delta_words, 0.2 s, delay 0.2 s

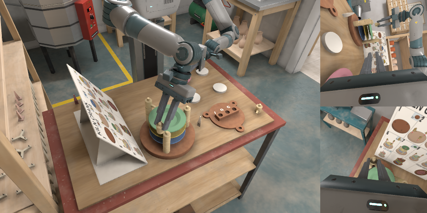R 1 621 541, -31 89 -32, -72 0 69, 26. L 107 672 913, -63 5 -78, -4 -100 -4, 15. Base. Camera 1640, 0 70 71, 100 1 0

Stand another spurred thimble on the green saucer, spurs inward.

R right 24 down 4 away 6 tipnear 3 tipleft 3 close 26 L right 1 B500500500
